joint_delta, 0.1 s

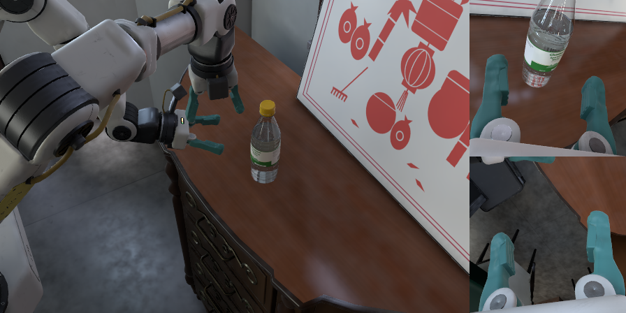R joints 15 41 48 77 149 -75 139, 526 -46 1202, 0 0 -100, 97 -25 0, 72. L joints -6 51 7 116 -12 -58 -3, 563 33 1054, 88 -37 -29, -39 -92 0, 72. Torso joints 813. Camera 254 -620 1780, 32 59 -74, 87 -48 -1

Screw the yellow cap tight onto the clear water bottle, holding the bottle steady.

done
